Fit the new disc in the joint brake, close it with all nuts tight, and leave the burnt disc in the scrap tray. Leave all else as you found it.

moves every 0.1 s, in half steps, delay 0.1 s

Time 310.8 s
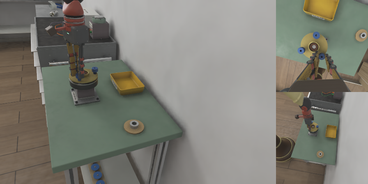C533 R452594418501600500576500435022e386450378

R496496498500388500500
R496496498500388500500
R496496498500390500500
R496496498500390500500
R496496498500390500500
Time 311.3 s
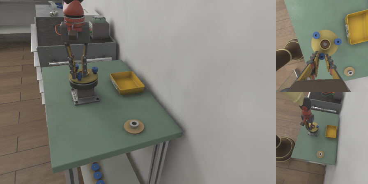C533 R452594418500600500594500533022e387450378

R496496498500390500500
R495496496500388500500
R495496496500388500500
R495496496500390500500
R495496496500398500511
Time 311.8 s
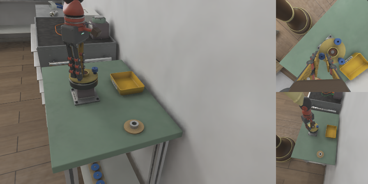C533 R452594418500600500519500598022e386450378

R496496495500434500500
hold
hold
hold
R498496497
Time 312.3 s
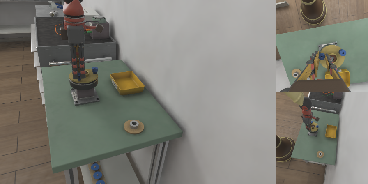C533 R452594418500600500470500595024e386450378

hold
hold
R499498498500508500500
R499496498500546500500
R498496497500588500500
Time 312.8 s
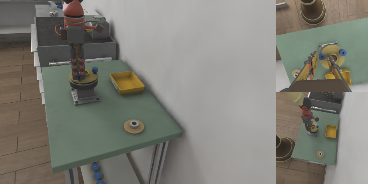C533 R452594418500600500472500596033e387450378

R498496497500606500500
R498496497500610500500
R499496498500610500500
R499496498500610500500
R498498497500612500500
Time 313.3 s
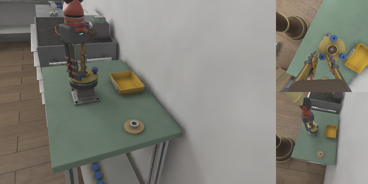C533 R452594418500600500561500579033e387450378

R498496497500612500500
R498496497500610500500
R498496497500610500500
R498496497500610500500
R499496498500610500500
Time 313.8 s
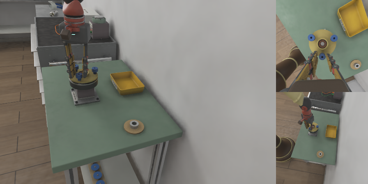C533 R451594418500600500599500488033e387450378

R499496498500610500500
R498496497500612500500
R498496497500612500500
R498496497500610500500
R498498497500610500500
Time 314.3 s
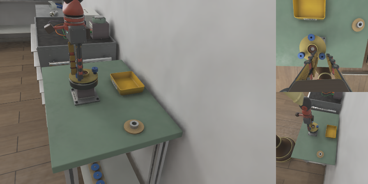C533 R451594418500600500549500413033e387450378

R499496498500610500500
R499496498500610500500
R498496497500610500500
R498498497500612500500
R498496497502612499500
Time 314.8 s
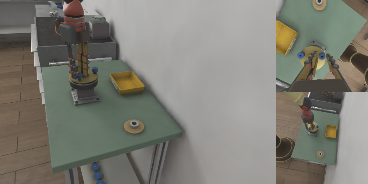C533 R451594418500600500441500419033e387450378

R498496497502610499500
R498496497500602500500
R499496498500564500500
R499496498500524500500
hold
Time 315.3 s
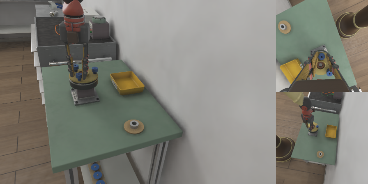C533 R451594418500600500400500493033e387450378

R498496497500500500467
hold
hold
hold
hold
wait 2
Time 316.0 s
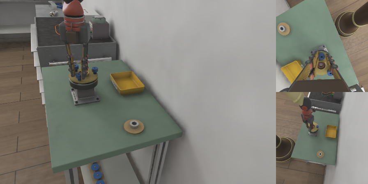C533 R451594418500600500400500498029e387450378

hold
hold
hold
hold
hold
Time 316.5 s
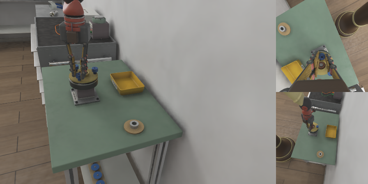C533 R452594418500600500400500498022e387450378

R498496497500452500500
R498496497500406500500
R498496497500390500500
R498496497500390500500
R496496498500390500500
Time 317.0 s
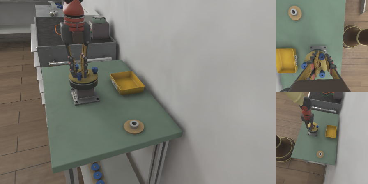C533 R452594418500600500416500446022e387450378

R496496498500390500500
R496496498501390502500
R496496498501388502500
R496496498500388500500
R496496498500390500500
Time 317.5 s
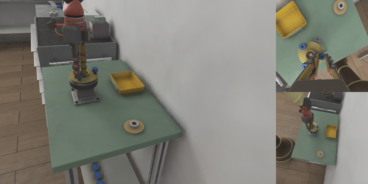C533 R452594418500600500504500400022e386450378

R496496498501390502500
R496496498500388500500
R496496498500388500500
R496496498501390502500
R496496498500390500500
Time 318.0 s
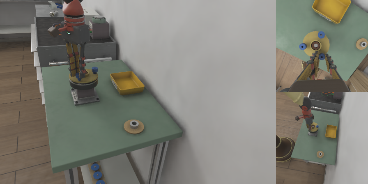C533 R452594418501600500583499444022e386450378

R496496498500390500500
R496496498500390500500
R498496497500388500500
R498496497500388500500
R498496497500390500500
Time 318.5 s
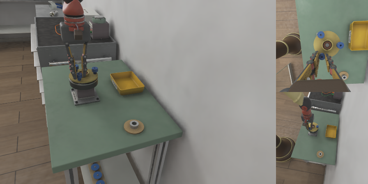C533 R452594418500600500585500552022e386450378

R498496497500390500500
R498496497500390500500
R498496497500388500500
R498498497500396500511
R498498497500436500500
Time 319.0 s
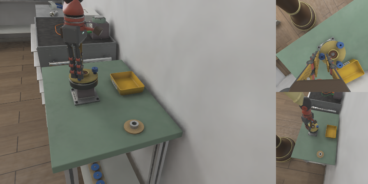C533 R452594418500600500498500600022e386450378

R498498497500476500500
hold
hold
hold
R499494498500508500500
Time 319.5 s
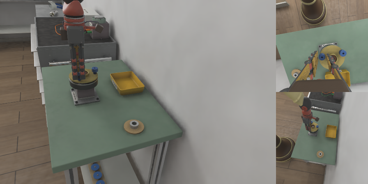C533 R451595418500600500470500595033e387451378

R499494498500546500500
R498496497500588500500
R498498497500608500500
R498496497500610500500
R499496498500610500500
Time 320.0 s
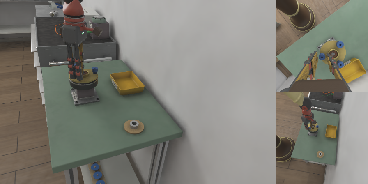C533 R451594418500600500524500597033e387450378

R499496498500610500500
R498496497500610500500
R498496497500610500500
R498496497500610500500
R498496497500610500500
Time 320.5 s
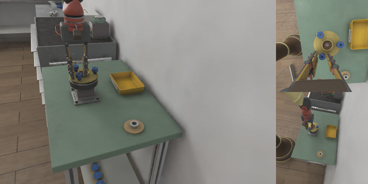C533 R451594418500600500596500529033e386450378

R499496498500610500500
R499496498500610500500
R499496496500610500500
R499496496500610500500
R498496497500610500500
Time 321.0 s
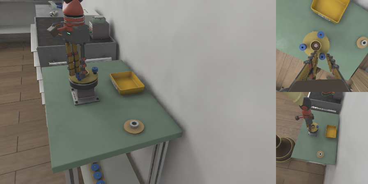C533 R452594418500600500574500433033e386450378

R499496498500610500500
R499498498500610500500
R498498497500610500500
R498496497500610500500
R498496497500610500500
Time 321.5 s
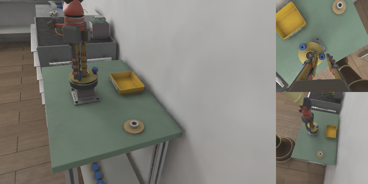C533 R452594418500600500491500400033e387451378

R498496497502610499500
R498496497502610499500
R498496497500610500500
R499496498500610500500
R499496498500610500500
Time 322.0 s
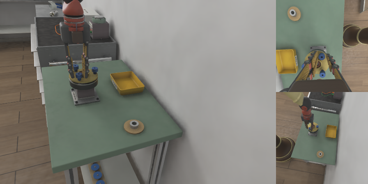C533 R452594418500600500406500467033e386450378

R499496498500602500500
R498496497500564500500
R498496497502524499500
hold
R498496497500500500467
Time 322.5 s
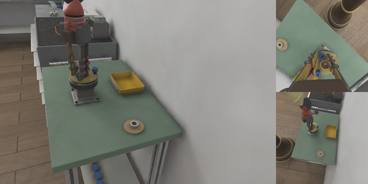C533 R452594418500600500407500536033e386450378

hold
hold
hold
hold
hold
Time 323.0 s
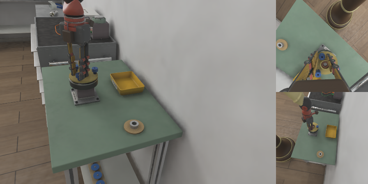C533 R452594418500600500407500536031e387450378

hold
hold
hold
hold
hold
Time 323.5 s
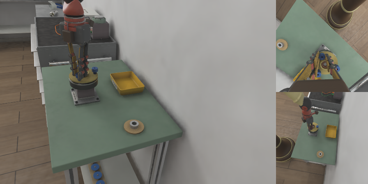C533 R452594418500600500407500536023e386450378

hold
R496496498500454500500
R496496498500408500500
R496496498500390500500
R496496498500388500500
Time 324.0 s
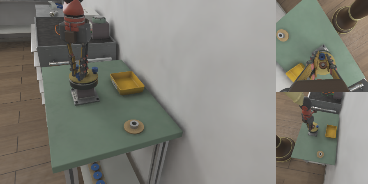C533 R452594418500600500401500514022e386450378

R496496498500388500500
R496496498500388500500
R496496498500390500500
R496496498500390500500
R496496498501388502500
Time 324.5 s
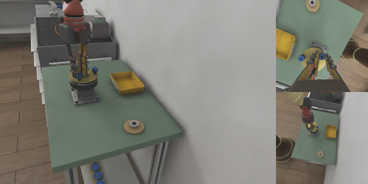C533 R452594418501600500446500416022e386450378

R498496497501388502500
R498496497500388500500
R496496498500390500500
R496496498500390500500
R496496498500390500500
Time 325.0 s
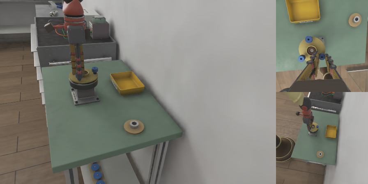C533 R452594418500600500545500411022e386450378

R498496497500390500500
R498496497500390500500
R498496497500390500500
R498496497500390500500
R498496497500390500500
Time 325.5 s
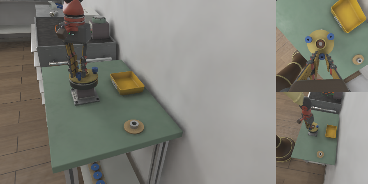C533 R452594418500600500600500493022e386450378

R498496497500390500500
R498496497500390500500
R498496497500390500500
R498496497500388500500
R498494497502388499500
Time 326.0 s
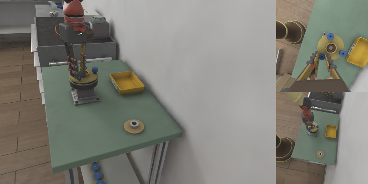C533 R452594418500600500557500582022e386450378

R499494498502390499500
R499492498500398500500
R499494498500436500500
hold
R498496497
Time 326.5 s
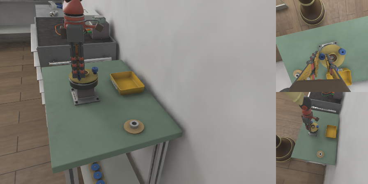C533 R452593418500600500471500596022e386450378

R498496497500500500500
R498492497500502500500
R498476497500520500500
R498458494500542500500
R496452475500568500500
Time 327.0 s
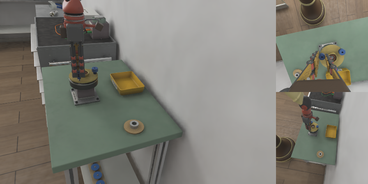C533 R452592418500600500476500597022e385449378

R494460452500586500500
R495476434500594500500
R495494428500596500500
R496520435498598501500
R495540448498598501500
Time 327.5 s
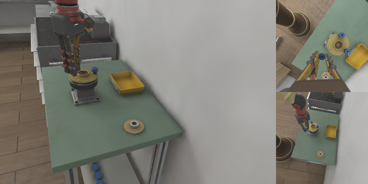C533 R451584406501600501551499586022e382442369

R496556465498596501500
R497564480500596500500
R497568490499598498500
R498568494499598498500
R498568497500596497500
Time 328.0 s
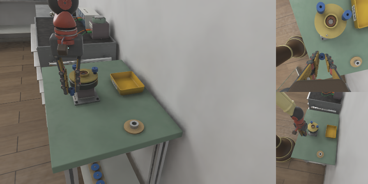C533 R451600398500600500599501512022e389450369

R498566497502594499500
R498558497502584499500
R498548497500568500500
R498534497500538500500
R498520497
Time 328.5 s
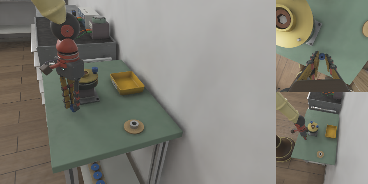C533 R451617397500600500581500441022e396461372

R499508498502502499500
hold
hold
R499496498
hold
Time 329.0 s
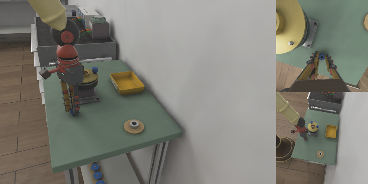C533 R450621397500600500573500432022e397463373

hold
hold
R498496497500500500516
hold
hold
hold
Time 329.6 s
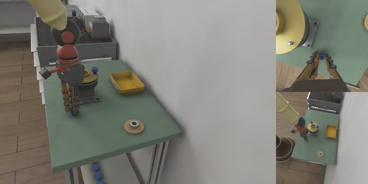C533 R450621397500600500573500432023e397463373

hold
hold
hold
hold
R499476498500508500500
R499454498500520500500
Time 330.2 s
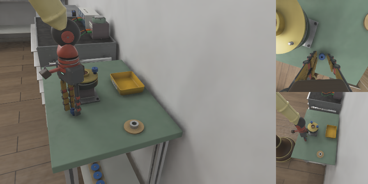C533 R450621397500600500573500432038e397463373

R499432498500552497500
R495422496500584500500
R498416497500598500500
R499418498500602500500
R502418506501602502500
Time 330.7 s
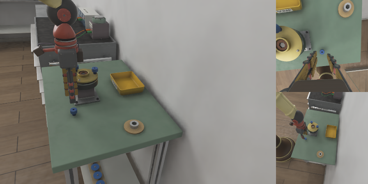C533 R450604397501600500526500403038e390451369

R505422516500602503500
R512438536500602503500
R520456555501602502500
R524478567501602502500
R526490573500602500500
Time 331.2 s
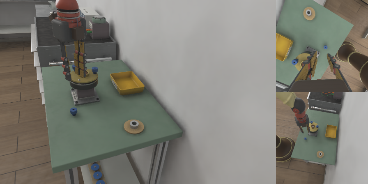C533 R453587405500600500436500423038e384444370

R523498573500602500500
R523496573500602500500
R525498572502602499500
R523504570502600499500
R516522553502592499500
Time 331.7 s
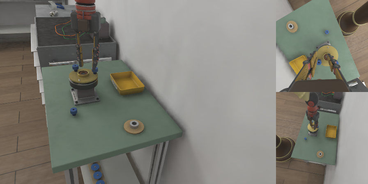C533 R459586424500600499400500499038e389452381

R511536534502580499500
R504538515502556499500
R501528502502534499500
R498514497
R498500497502504499500
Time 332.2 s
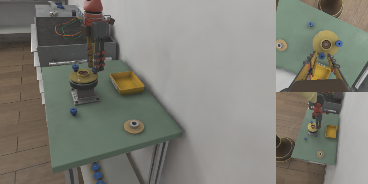C533 R463594435499600499423500564038e393461387

hold
hold
R498498497500500500462
hold
hold
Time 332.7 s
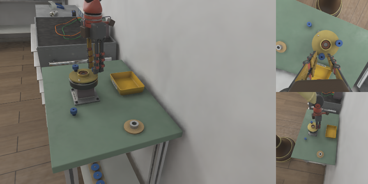C533 R463595435500600500426500567038e393461387

hold
hold
hold
hold
hold
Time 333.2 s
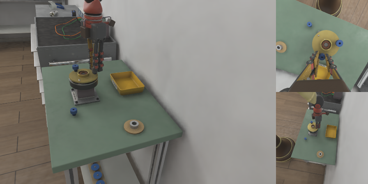C533 R463595435500600500426500567023e393461387

hold
hold
R497496500500492500500
R497496500502454499500
R497494500502412499500
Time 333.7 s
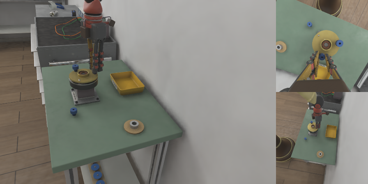C533 R463595435500600500425500566022e393461387

R497494500500392500500
R497494500500388500500
R497494500500388500500
R496494498500388500500
R496496498501388502500
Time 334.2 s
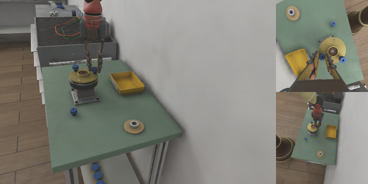C533 R463595435500600499402500479022e393461387

R496496498501388502500
R496496498501388502500
R496496498501388502500
R496494498501388502500
R496494498500388500500
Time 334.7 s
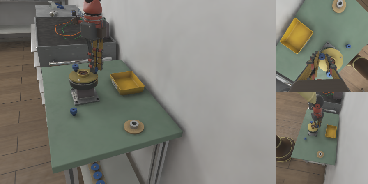C533 R464595435500600500469500405022e393461387

R496496498500388500500
R496496498500388500500
R496496498500388500500
R496496498500388500500
R496496498500388500500
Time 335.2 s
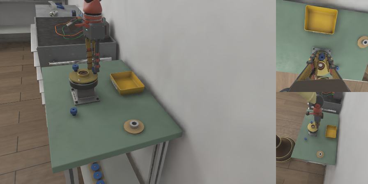C533 R463595435501600500566500425022e393461387

R496496498500388500500
R498496497500388500500
R498496497500388500500
R498496497500390500500
R498496497500390500500
